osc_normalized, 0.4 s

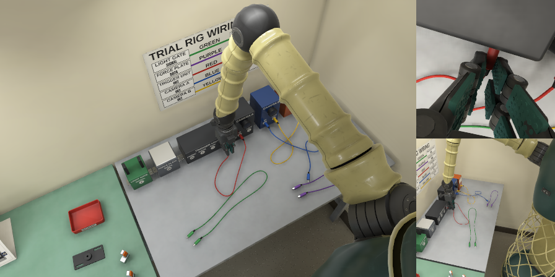R 564 -579 56, -5 4 -100, -67 -74 0, 11. Base. Camera 300 115 1264, 25 -49 -83, -93 -35 -7

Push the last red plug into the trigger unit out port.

[0.053, -0.043, 0.006, 0.000, 0.000, 0.000, 0.99, 0.000, 0.000, 0.000]
